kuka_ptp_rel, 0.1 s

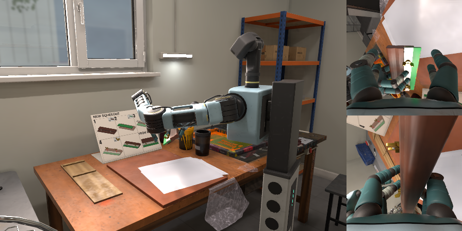R joints 53 31 -65 115 -134 59 32, 485 56 171, 43 61 -67, -54 -42 -73, 11, tips 19 -11 129, 19 16 132, -19 16 131, -19 -11 128. L joints 77 39 -70 81 -66 106 86, 450 142 217, -45 -35 -82, 65 51 -57, 108, tips 18 62 131, 19 -62 131, -19 -62 131, -19 62 131. Torso joints 683. Base. Camera -342 1137 574, 58 -79 -21, -80 -60 0

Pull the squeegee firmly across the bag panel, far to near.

R: PTP_REL {A1 -0.02, A2 0.08, A3 0.03, A4 0.01, A5 0.06, A6 -0.06, A7 -0.05}
R: GRIP(0.0)
L: PTP_REL {A1 0.02, A2 -0.09, A3 -0.02, A4 -0.06, A5 -0.02, A6 0.00, A7 0.04}
SET_base({forward -0.4, left 3.9, turn_left -0.36})
